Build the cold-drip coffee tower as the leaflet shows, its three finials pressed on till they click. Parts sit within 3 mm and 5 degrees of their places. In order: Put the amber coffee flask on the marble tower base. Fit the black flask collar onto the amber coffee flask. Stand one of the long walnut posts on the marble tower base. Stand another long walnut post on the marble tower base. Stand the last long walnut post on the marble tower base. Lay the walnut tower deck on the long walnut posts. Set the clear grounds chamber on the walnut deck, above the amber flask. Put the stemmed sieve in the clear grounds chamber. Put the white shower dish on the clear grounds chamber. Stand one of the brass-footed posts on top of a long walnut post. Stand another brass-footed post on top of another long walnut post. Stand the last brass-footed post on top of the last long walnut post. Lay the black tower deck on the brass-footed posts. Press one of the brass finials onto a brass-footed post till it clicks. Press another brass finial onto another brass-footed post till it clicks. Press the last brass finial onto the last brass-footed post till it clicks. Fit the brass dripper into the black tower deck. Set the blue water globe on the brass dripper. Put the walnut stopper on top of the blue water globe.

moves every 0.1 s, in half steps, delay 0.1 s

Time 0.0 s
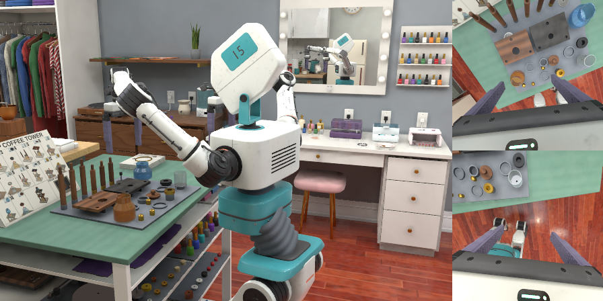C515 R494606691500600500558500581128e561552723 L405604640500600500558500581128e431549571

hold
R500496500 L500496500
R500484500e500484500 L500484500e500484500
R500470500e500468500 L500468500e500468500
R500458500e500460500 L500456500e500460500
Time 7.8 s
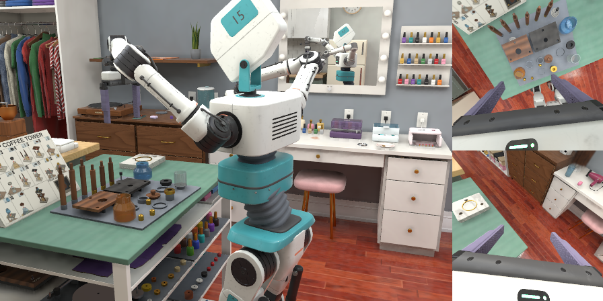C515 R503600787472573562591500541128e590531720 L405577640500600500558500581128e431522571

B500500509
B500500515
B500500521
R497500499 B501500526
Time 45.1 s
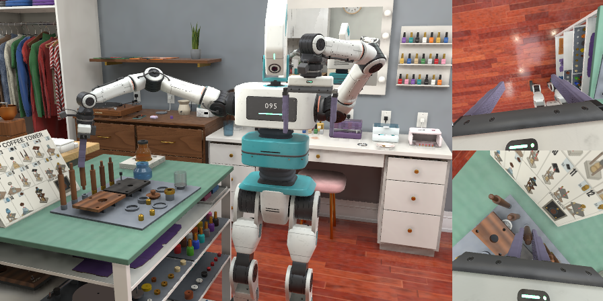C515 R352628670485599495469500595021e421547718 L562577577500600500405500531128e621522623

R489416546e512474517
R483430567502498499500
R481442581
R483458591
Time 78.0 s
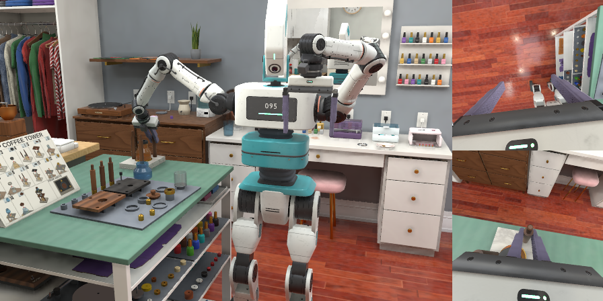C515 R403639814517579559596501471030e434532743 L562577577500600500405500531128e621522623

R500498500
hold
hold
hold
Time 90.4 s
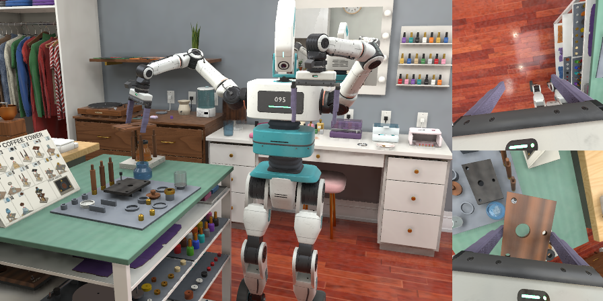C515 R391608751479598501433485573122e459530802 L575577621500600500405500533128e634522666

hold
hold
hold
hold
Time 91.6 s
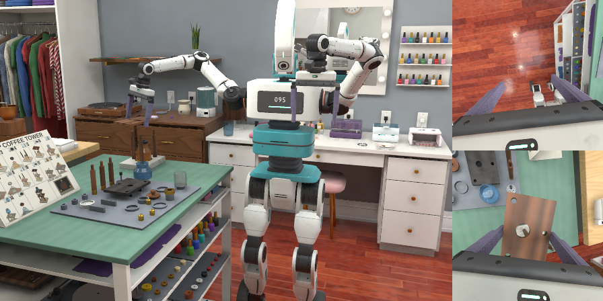C515 R389606772479598496420485559122e466534813 L575577621500600500405500533128e634522666

R495522601502474499500e528528537
R494528597502474499500e521528529
R494534587503476501500
R496538567503482501500
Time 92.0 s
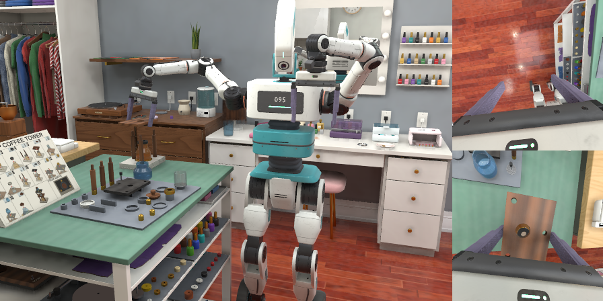C515 R388612794480598491410486541122e472541822 L575577621500600500405500533128e634522666

R497538546501488502500
R498532524
R499522509502498499500
hold
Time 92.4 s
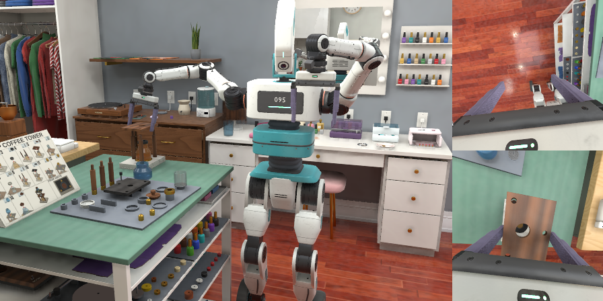C515 R387619802480597490407485534122e474547826 L575577621500600500405500533128e634522666

hold
R502498499
hold
R500500500
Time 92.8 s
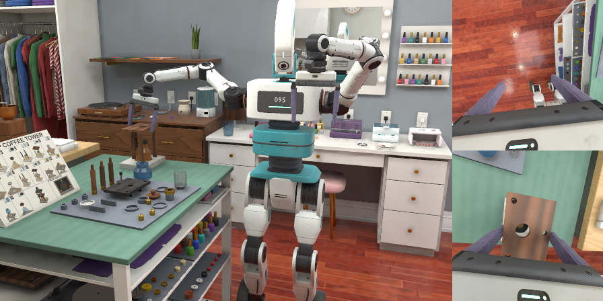C515 R387620802481598491407485534122e473547826 L575577621500600500405500533128e634522666

hold
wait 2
R497504499498500501500
R496512499
R497514499
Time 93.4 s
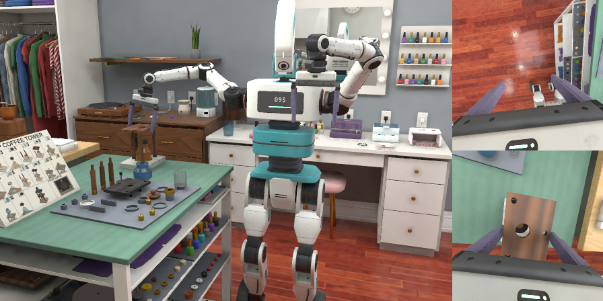C515 R387621802481598490407485534122e473548826 L575577621500600500405500533128e634522666

R499512498
R500510500
R500512500
R500516500
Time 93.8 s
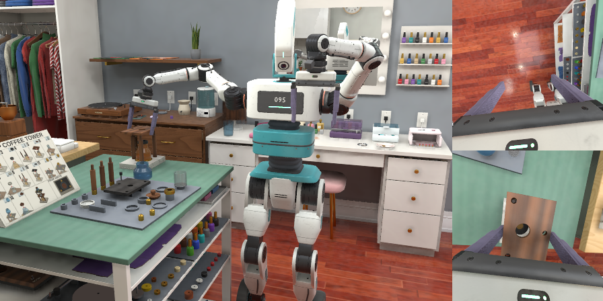C515 R386624802481598490407485534122e472549826 L575577621500600500405500533128e634522666

R500520500
R500522500
R500520500
R500516500
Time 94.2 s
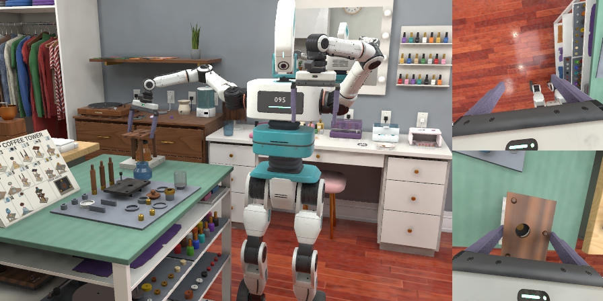C515 R386629802481598490407485534122e472551826 L575577621500600500405500533128e634522666

R500510500
hold
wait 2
R500500500500500500510
hold
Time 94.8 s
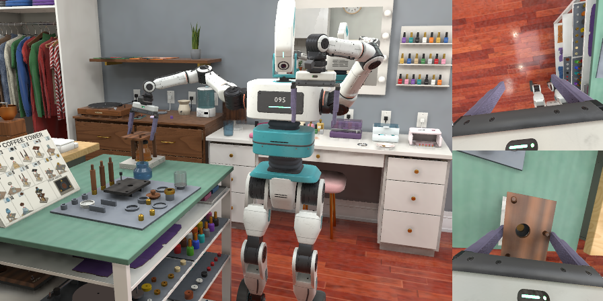C515 R386631802481598490407485534122e471552826 L575577621500600500405500533128e634522666

hold
hold
hold
hold
hold
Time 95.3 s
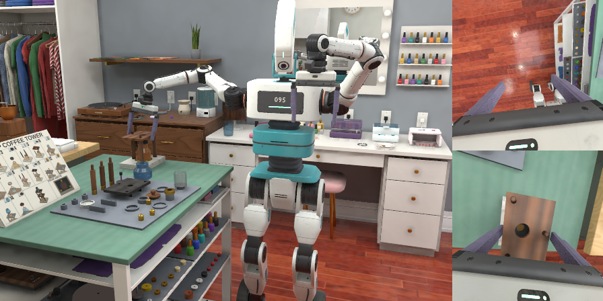C515 R386631802481598490407485534128e471552826 L575577621500600500405500533128e634522666

hold
R502488499
R504478499
R506470498
R506468498
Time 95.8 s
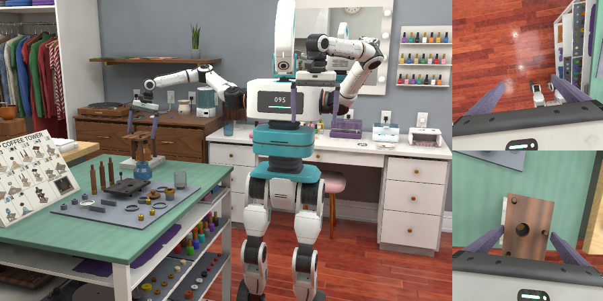C515 R387628802481598490407485534128e472551826 L575577621500600500405500533128e634522666

R504476499
R502486499
hold
R500498500
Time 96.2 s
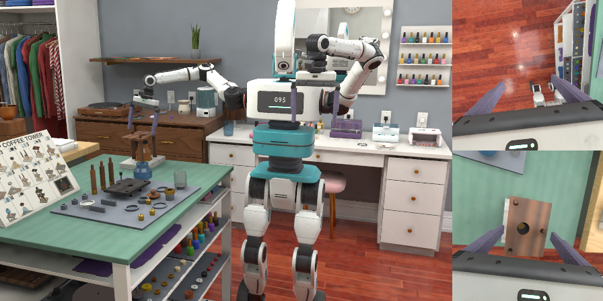C515 R388623802481598490407485534128e473549826 L575577621500600500405500533128e634522666

hold
hold
R500484500
R502468495
R516466473500502500500
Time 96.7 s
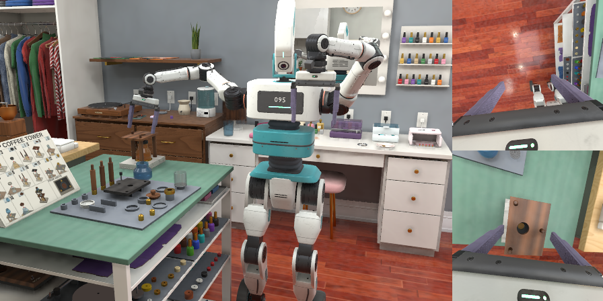C515 R388621801481598490407485534128e473548826 L575577621500600500405500533128e634522666

R532474446501504497500e512466492
R544482425502506495500
R552490412502508495500
R555498407500508494500
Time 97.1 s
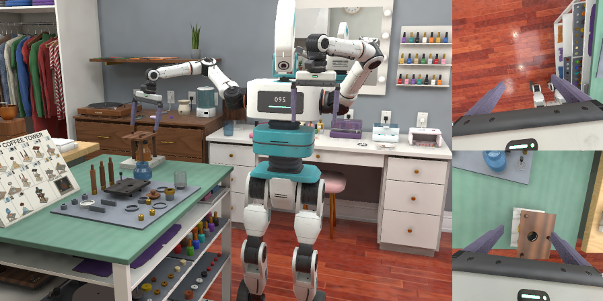C515 R394615791482598492408486536128e476542824 L575577621500600500405500533128e634522666

R555502407500506494500e489486487
R555504407500506494500e481490483
R554508405500506494500
R554510405502506493500
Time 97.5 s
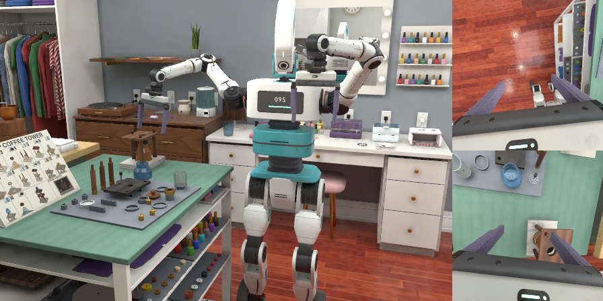C515 R408616768486599495410489542128e474537821 L575577621500600500405500533128e634522666

R555512407502508493500
R555514407500508494500
R553516408500506494500
R553518410500506494500
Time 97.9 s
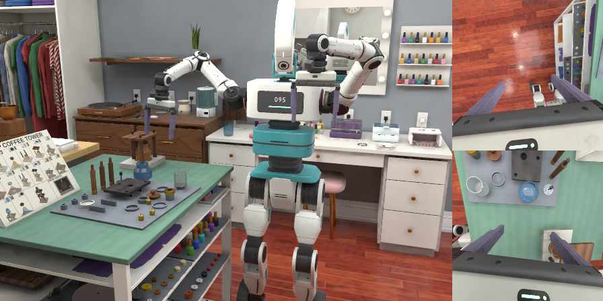C515 R419618750489599497412492547128e466534813 L575577621500600500405500533128e634522666

R555520407500508494500
R555522407500508494500
R553526410498506494500
R551530410498506494500e438534432
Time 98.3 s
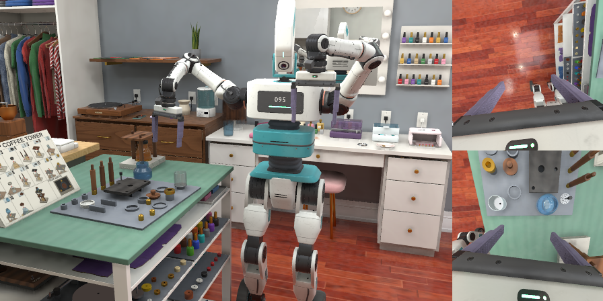C515 R433623727494600500415495552128e453535800 L575577621500600500405500533128e634522666

R550532413500508494500e440542424
R543534424500506494500
R537534434498504494500
R529536443497504497500
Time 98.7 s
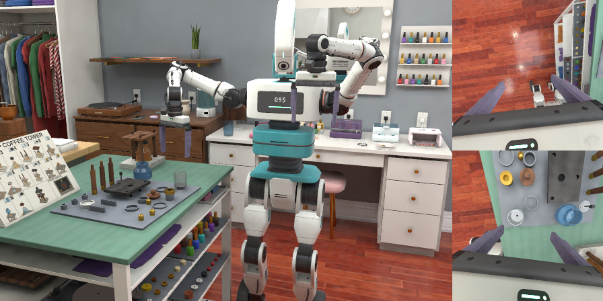C515 R444631709498600501417498556128e440544784 L575577621500600500405500533128e634522666

R524540454497504499500
R518540466499502498500e491502455
R508532480e492506477
R500520494497500499500
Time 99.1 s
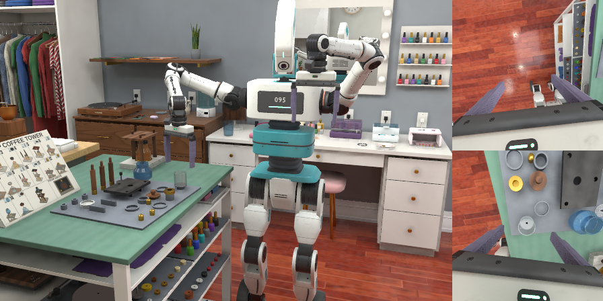C515 R449639701499600501419499558128e437546770 L575577621500600500405500533128e634522666

R499508498
R500502500
hold
hold
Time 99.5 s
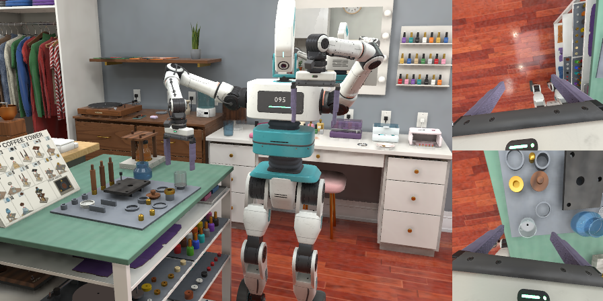C515 R449641700500600500419500558128e436546769 L575577621500600500405500533128e634522666

hold
R500514500500500500460
R499528498500500500460
R499540498500500500460
R499546498500500500460
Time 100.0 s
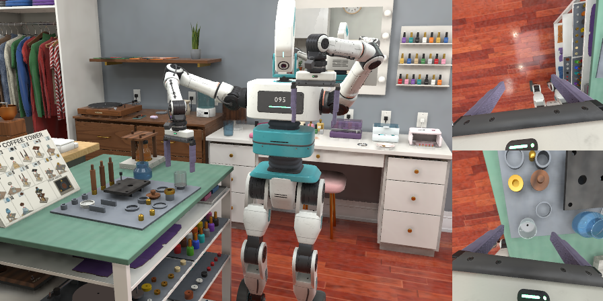C515 R449644700500600500419500558125e436547768 L575577621500600500405500533128e634522666

R500542500500500500475
R500532500
R500524500
R500516500
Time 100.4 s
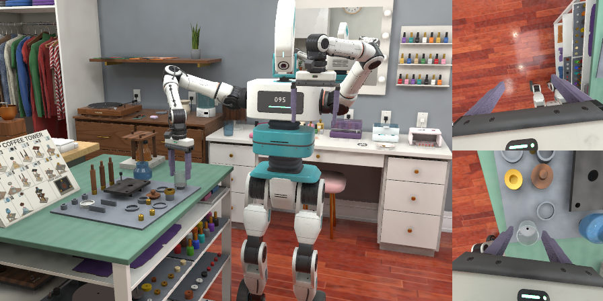C515 R449653700500600500419500558078e435549764 L575577621500600500405500533128e634522666

R499508498
hold
hold
hold
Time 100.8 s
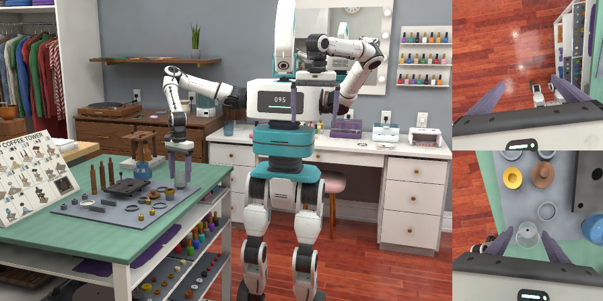C515 R449655700500600500419500558078e435549763 L575577621500600500405500533128e634522666

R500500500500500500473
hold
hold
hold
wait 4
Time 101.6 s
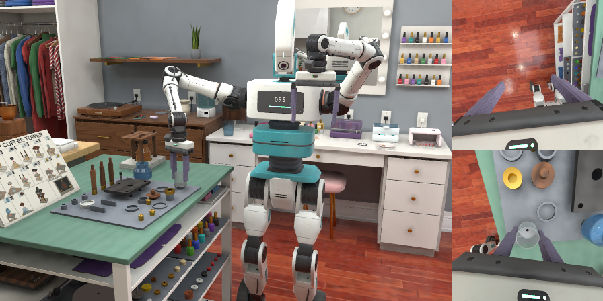C515 R449655700500600500419500558055e435549763 L575577621500600500405500533128e634522666

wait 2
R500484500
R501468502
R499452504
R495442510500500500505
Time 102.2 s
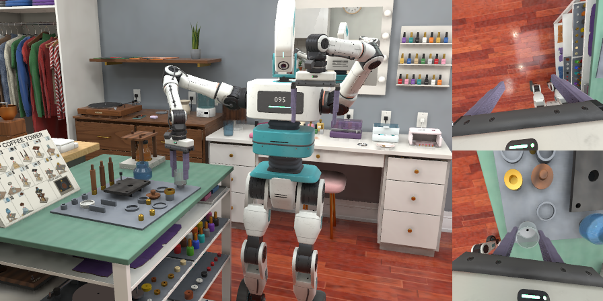C515 R449652700500600500419500558056e435549765 L575577621500600500405500533128e634522666

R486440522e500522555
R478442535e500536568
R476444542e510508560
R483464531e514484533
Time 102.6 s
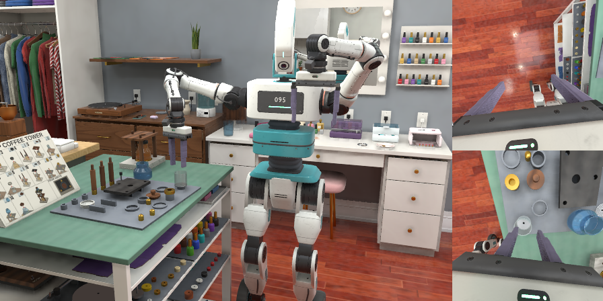C515 R446639705500600499419501558051e436553778 L575577621500600500405500533128e634522666

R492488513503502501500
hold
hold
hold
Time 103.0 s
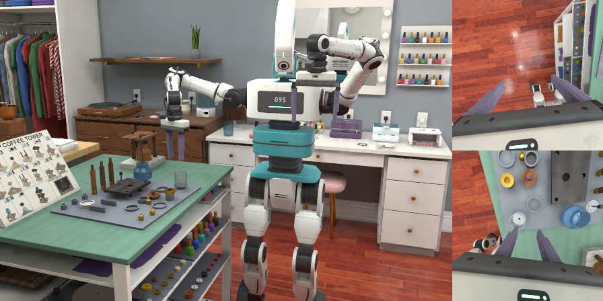C515 R444634708500600499419500559051e437551782 L575577621500600500405500533128e634522666

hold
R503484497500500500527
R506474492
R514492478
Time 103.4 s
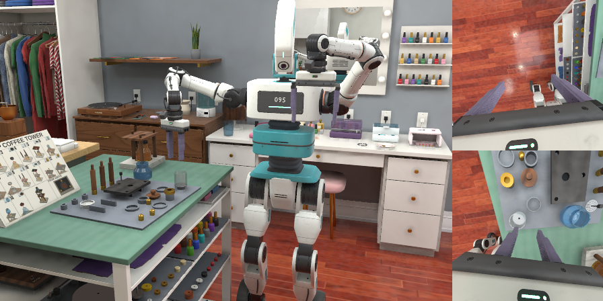C515 R444633708500600500419500559051e437550782 L575577621500600500405500533128e634522666

R522518465
R522538465
R517546475
R509538489499498498500
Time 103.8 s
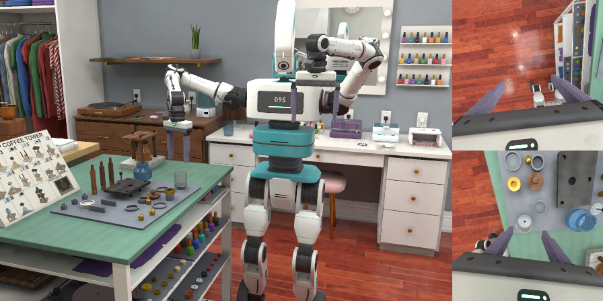C515 R448635702499600500419499559078e437547773 L575577621500600500405500533128e634522666

R501524496
hold
R500502500
hold
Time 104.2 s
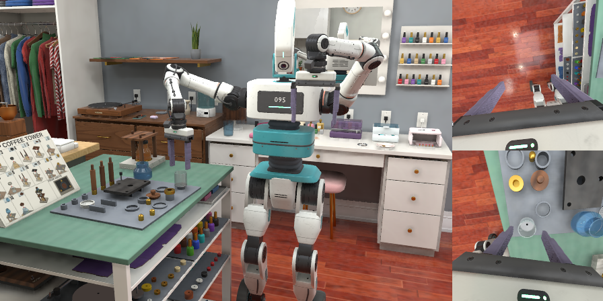C515 R449641701500600500419500558078e436547769 L575577621500600500405500533128e634522666

hold
hold
R502514499
R501528497
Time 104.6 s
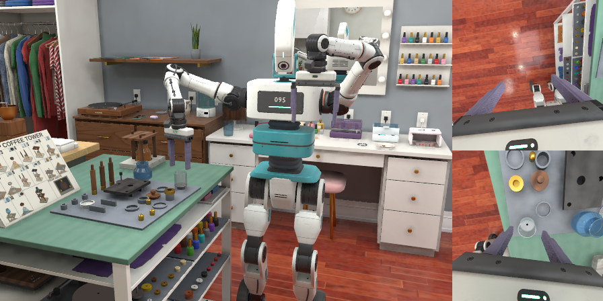C515 R449642701500600500419500558078e436547770 L575577621500600500405500533128e634522666

R501540497
R501546497
R500542500
R500532500
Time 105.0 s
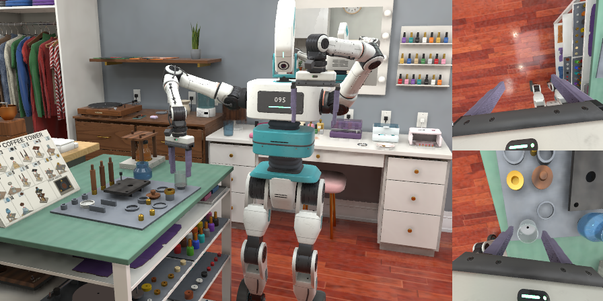C515 R449651700500600501419500558078e435548766 L575577621500600500405500533128e634522666

R500522500
R500516500
hold
hold
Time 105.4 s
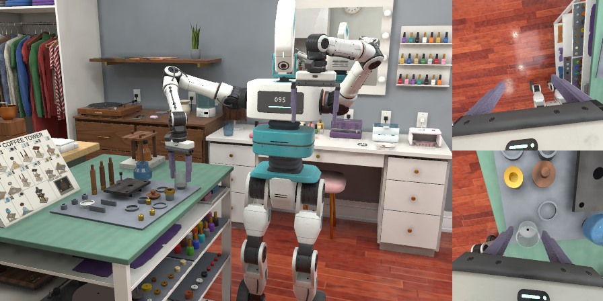C515 R449655700500600500419500558078e435549763 L575577621500600500405500533128e634522666

hold
R500500500
R500500500500500500470
hold
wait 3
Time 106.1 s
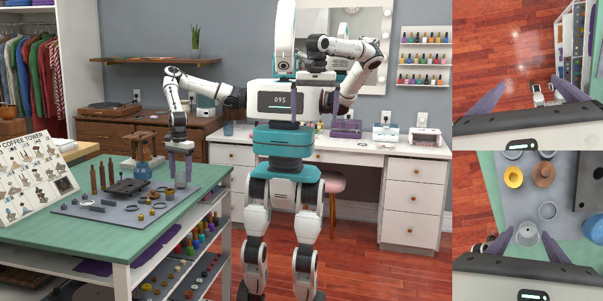C515 R449655700500600500419500558073e435549763 L575577621500600500405500533128e634522666

hold
hold
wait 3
R500486500
R500470500
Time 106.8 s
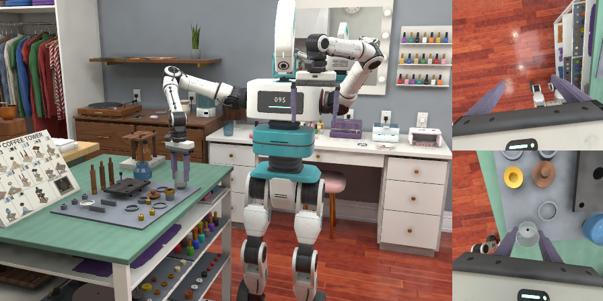C515 R449655700500600500419500558055e435549763 L575577621500600500405500533128e634522666

R499452503
R495440510
R487438524500502500500
R480440534e501532565
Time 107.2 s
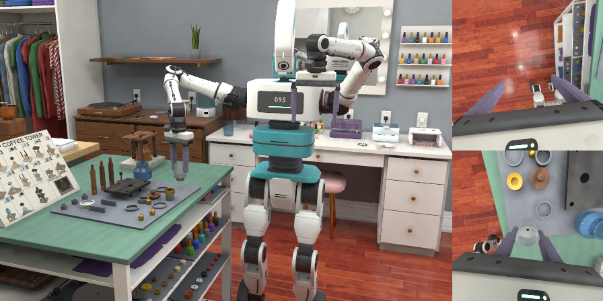C515 R448644702500600500419500558055e436549769 L575577621500600500405500533128e634522666

R478444539e505532562
R476452542e515494550
R474460547e528458543
R473462550503502501500e534448543
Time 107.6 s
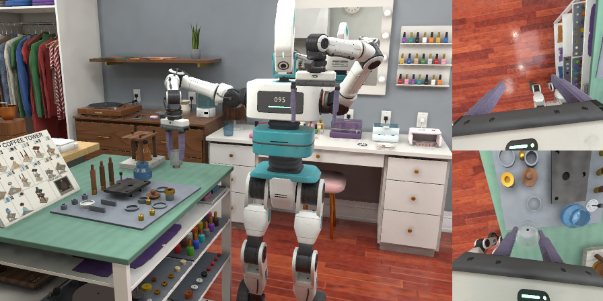C515 R443632710501600499419501559055e437553783 L575577621500600500405500533128e634522666

R465458559
R456452575
R451452585
R450456587503502501500
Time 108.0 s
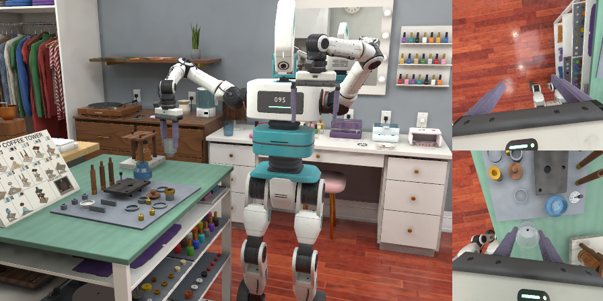C515 R435623725501600499419501559055e447541796 L575577621500600500405500533128e634522666

R450460587
R448464588
R448466588502502499500
R449468590
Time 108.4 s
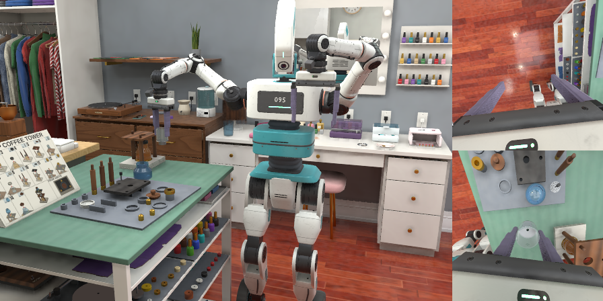C515 R424615742500600500420501560055e459536808 L575577621500600500405500533128e634522666

R447472590501502502500
R447476590
R445478591503502501500
R445480593
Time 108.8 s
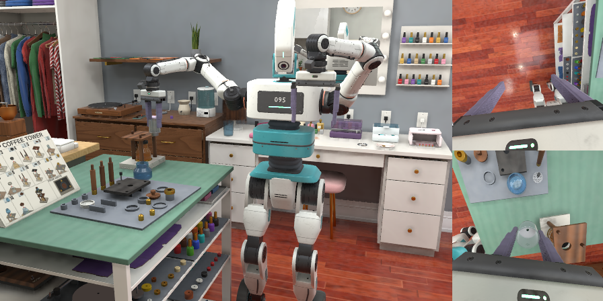C515 R411608764501600499421501561055e466537815 L575577621500600500405500533128e634522666

R445486593
R445490593
R447498590503502501500e491508499
R447508586e485510494
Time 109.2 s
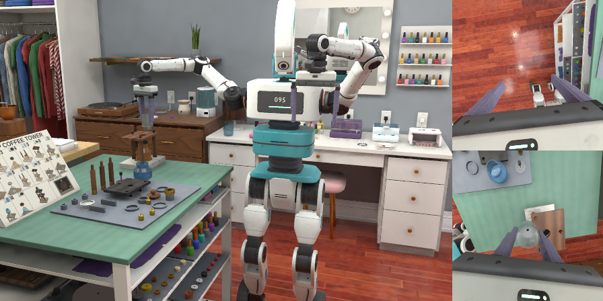C515 R399605785501600499421501562055e467539817 L575577621500600500405500533128e634522666

R457520570
R468530549
R482530527
R493522511
